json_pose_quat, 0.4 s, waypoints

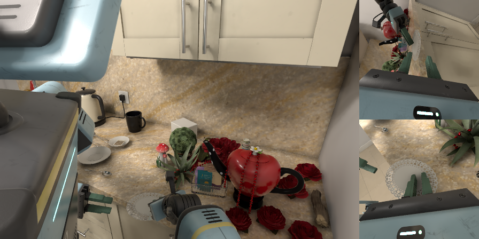R 294 225 16, -19 78 -60, 97 24 1, 14. L 127 261 18, 93 -28 -25, -24 8 -97, 36. Camera 215 -289 555, 27 87 -41, 95 -30 -1
{"right": {"position": [0.294, 0.225, 0.016], "rotation": [0.351, -0.551, -0.704, -0.279], "gripper": 0.014}, "left": {"position": [0.127, 0.261, 0.018], "rotation": [0.366, -0.470, 0.636, -0.491], "gripper": 0.036}}

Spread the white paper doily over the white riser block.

{"right": {"position": [0.295, 0.223, 0.013], "rotation": [0.349, -0.549, -0.708, -0.274]}, "left": {"position": [0.179, 0.245, 0.006]}}
